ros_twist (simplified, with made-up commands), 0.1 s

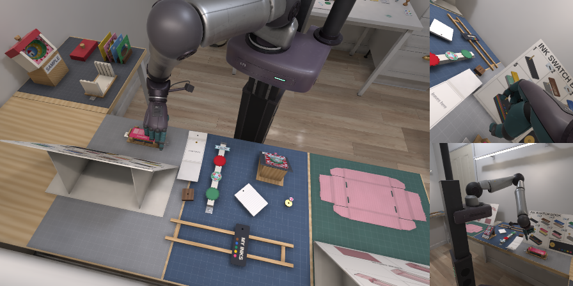R 393 -199 959, 22 1 -98, 81 55 19, 35, tips 15 12 125, 15 81 125, 6 44 74, -10 40 66, -21 39 59. Base. Camera 712 165 1644, -50 -24 -83, -49 87 4

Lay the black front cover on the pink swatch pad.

twist: {linear: {x: 0.060, y: 0.212, z: 0.054}, angular: {x: -0.36, y: -0.54, z: 0.47}}
gripper: {position: 0.035}
thumb: {thumb_x: 0.000, thumb_y: 0.000, thumb_z: 0.000}
index: {index_x: 0.000, index_y: 0.000, index_z: 0.000}
middle: {middle_x: 0.000, middle_y: 0.000, middle_z: 0.000}
ring: {ring_x: 0.000, ring_y: 0.000, ring_z: 0.000}
little: {little_x: 0.000, little_y: 0.000, little_z: 0.000}
cmd_vel: {linear: {x: 0.000, y: 0.000}, angular: {z: 0.00}}
